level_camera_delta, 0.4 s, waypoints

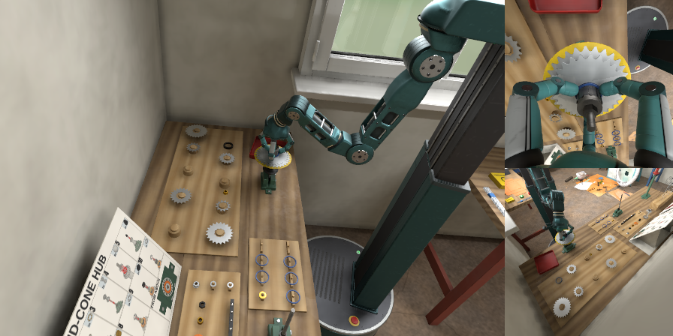R 163 762 956, 5 100 -1, 72 -5 -70, 36, tips 0 -26 136, 23 13 136, -23 13 136. Base. Camera 914, 7 66 75, 99 -11 0

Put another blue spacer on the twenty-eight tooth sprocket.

R501506500500500500485t500505498i489495494m512496493 B500500500
